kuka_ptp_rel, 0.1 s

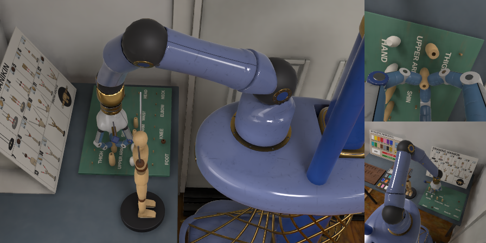R joints -17 58 -37 113 71 37 -52, 465 -83 43, 2 6 -100, 95 -31 0, 11, tips 0 -15 132, 11 6 132, -12 7 132. Torso joints 590. Base. Camera 315 808 1160, -4 -66 -75, -100 1 5

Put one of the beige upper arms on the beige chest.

PTP_REL {A1 -0.48, A2 -0.94, A3 -0.68, A4 0.43, A5 -0.94, A6 0.45, A7 0.69}
GRIP(0.0)
